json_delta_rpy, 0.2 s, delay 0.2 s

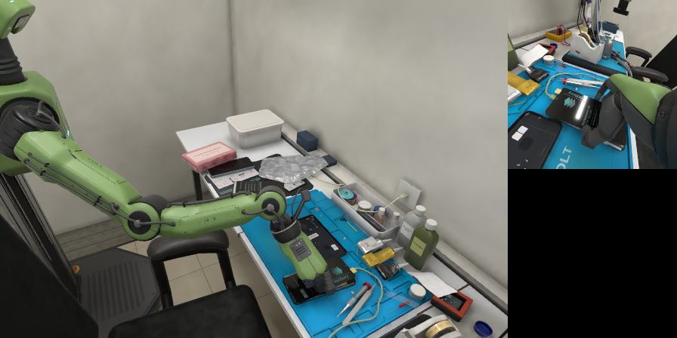R 600 -625 769, 33 0 -94, -4 -100 -1, 39, tips 17 10 114, 15 84 114, 6 44 63, -10 43 56. Camera 265 -974 1393, 36 75 -56, 90 -44 -1

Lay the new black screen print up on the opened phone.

{"arm": {"position": {"x": 0.1, "y": 0.8, "z": -0.8}, "grip": 0.26}}
